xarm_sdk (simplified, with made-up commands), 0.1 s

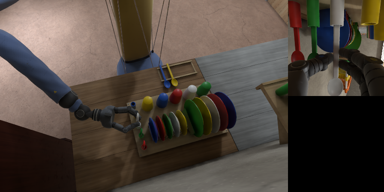R 784 -277 145, 44 89 -12, -89 45 5, 8, tips 0 -16 176, 15 14 178, -15 16 178. Base. Camera 983 -315 927, -37 14 -92, 33 94 1
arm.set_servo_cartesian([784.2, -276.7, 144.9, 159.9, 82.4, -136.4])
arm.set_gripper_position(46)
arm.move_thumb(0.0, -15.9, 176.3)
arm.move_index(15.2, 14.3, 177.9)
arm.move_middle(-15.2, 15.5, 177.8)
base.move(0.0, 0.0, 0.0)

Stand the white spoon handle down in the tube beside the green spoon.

arm.set_servo_cartesian([784.0, -277.4, 133.4, 160.4, 82.4, -136.0])
arm.set_gripper_position(0)
arm.move_thumb(0.0, -7.1, 172.6)
arm.move_index(15.2, 6.7, 175.0)
arm.move_middle(-15.2, 9.0, 175.6)
